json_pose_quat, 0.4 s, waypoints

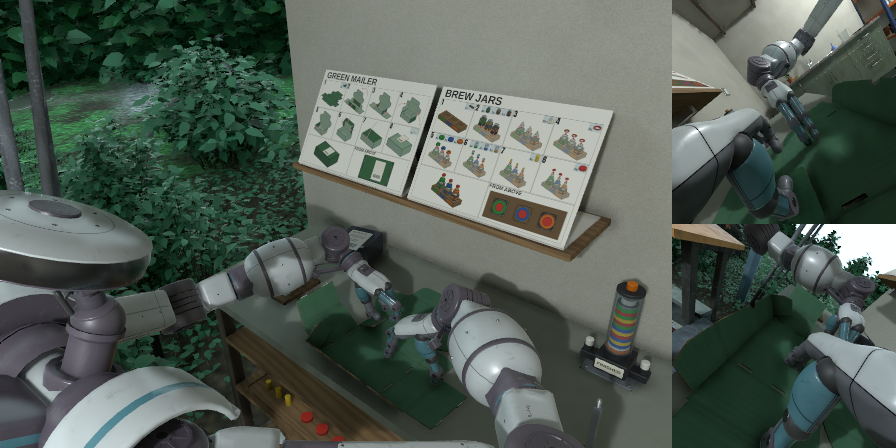R 748 -140 21, 1 2 -100, 12 99 2, 119, tips 22 -9 151, 30 130 154, 6 131 154. L 834 -9 38, 0 -44 -90, 14 89 -43, 25, tips 24 -27 133, 25 -90 135, 8 -54 93. Camera -79 -652 918, 67 58 -46, 63 -77 -7
{"right": {"position": [0.748, -0.140, 0.021], "rotation": [0.006, 0.059, 0.998, 0.011], "gripper": 0.119, "thumb": [0.022, -0.009, 0.151], "index": [0.030, 0.130, 0.154], "middle": [0.006, 0.131, 0.154]}, "left": {"position": [0.834, -0.009, 0.038], "rotation": [0.014, 0.070, 0.972, -0.224], "gripper": 0.025, "thumb": [0.024, -0.027, 0.133], "index": [0.025, -0.090, 0.135], "middle": [0.008, -0.054, 0.093]}}

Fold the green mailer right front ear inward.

{"right": {"position": [0.748, -0.140, 0.006], "rotation": [-0.001, 0.064, 0.998, -0.012], "thumb": [0.023, -0.009, 0.151], "middle": [0.003, 0.133, 0.155]}, "left": {"position": [0.828, 0.027, 0.063], "rotation": [0.022, 0.015, 0.983, -0.182], "gripper": 0.026, "thumb": [0.024, -0.026, 0.133], "index": [0.024, -0.090, 0.136]}}
